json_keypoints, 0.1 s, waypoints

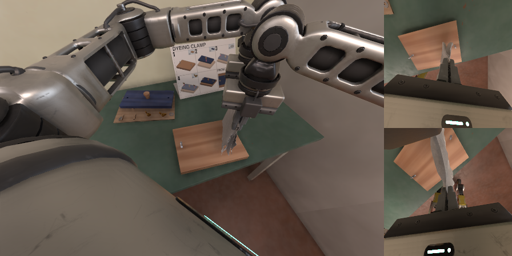R 358 58 246, 0 0 -100, 35 -94 0, 3. L 477 102 246, 0 0 -100, 36 -93 0, 3. Base. Head 33 52. Camera 103 41 519, 52 33 -79, 54 -84 0
{"right": {"points": [358.3, 58.1, 366.0, 353.8, 68.7, 246.0, 361.9, 47.2, 246.0]}, "left": {"points": [476.5, 101.9, 366.0, 480.6, 91.0, 246.1, 472.5, 112.3, 246.0]}, "base": [0.0, 0.0, 0.000], "head": [0.575, 0.909]}

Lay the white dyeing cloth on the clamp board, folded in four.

{"right": {"points": [394.8, 43.5, 357.8, 388.1, 53.3, 237.8, 402.0, 34.5, 237.8]}, "left": {"points": [493.7, 122.8, 358.0, 500.9, 113.4, 238.0, 487.1, 132.2, 237.9]}, "base": [0.5, -0.1, -0.001], "head": [0.568, 0.909]}
